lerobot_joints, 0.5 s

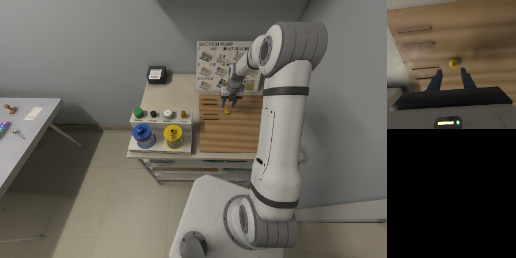R joints -19 40 97 0 43 0, 592 184 80, -1 0 -100, 32 -95 0, 45. Torso joints 530. Base. Head 20 57. Camera -11 174 717, 50 19 -84, 35 -94 0
{"j1.pos": -19.0, "j2.pos": 40.2, "j3.pos": 97.4, "j4.pos": 0.2, "j5.pos": 43.0, "j6.pos": 0.2, "grip.pos": 41, "t1.pos": 530.0, "forward.pos": 0.0, "left.pos": 0.0, "turn_left.pos": 0.0, "pan.pos": 20.2, "tilt.pos": 57.4}

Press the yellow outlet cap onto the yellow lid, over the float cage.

{"j1.pos": -18.2, "j2.pos": 41.3, "j3.pos": 96.7, "j4.pos": 0.2, "j5.pos": 42.6, "j6.pos": -0.2, "grip.pos": 41, "t1.pos": 530.0, "forward.pos": 0.0, "left.pos": 0.1, "turn_left.pos": 0.0, "pan.pos": 20.2, "tilt.pos": 57.4}
